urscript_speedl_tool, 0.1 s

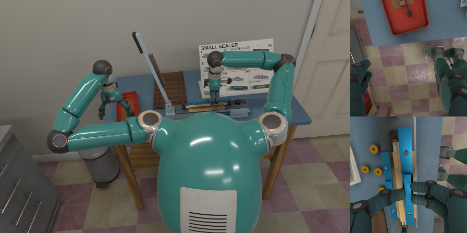R 135 712 913, -1 100 5, 5 5 -100, 6, tips 0 -13 130, 12 10 131, -12 10 131. L -309 652 771, 0 100 0, 99 0 -11, 126, tips 0 75 145, 12 -74 147, -12 -74 147. Base. Camera 826, -5 66 75, 100 8 0

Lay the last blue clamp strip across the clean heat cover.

speedl(in_tool([-0.077, 0.018, 0.063, 0.00, 0.00, 0.00]), a=5) # right
rq_move(255) # right
set_thumb([0.000, 0.000, 0.000]) # right
set_index([0.000, 0.000, 0.000]) # right
set_middle([0.000, 0.000, 0.000]) # right
speedl(in_tool([0.000, 0.000, 0.000, 0.00, 0.00, 0.00]), a=5) # left
rq_move(0) # left
set_thumb([0.000, 0.000, 0.000]) # left
set_index([0.000, 0.000, 0.000]) # left
set_middle([0.000, 0.000, 0.000]) # left
set_base([0.000, 0.000, 0.00])
